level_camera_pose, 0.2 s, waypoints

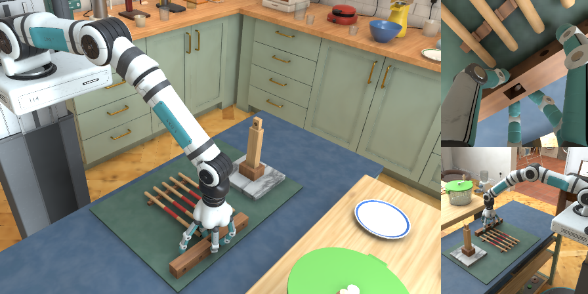R 13 812 712, 0 100 0, 71 0 -71, 39, tips 0 -25 147, 84 -27 147, 17 23 148, -17 23 148, -85 -28 147. Base. Camera 857, 3 57 82, 100 -5 0
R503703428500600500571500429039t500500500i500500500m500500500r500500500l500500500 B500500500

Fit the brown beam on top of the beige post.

R503703428500600500571500429019t500502500i496502500m494492498r505493499l504501500
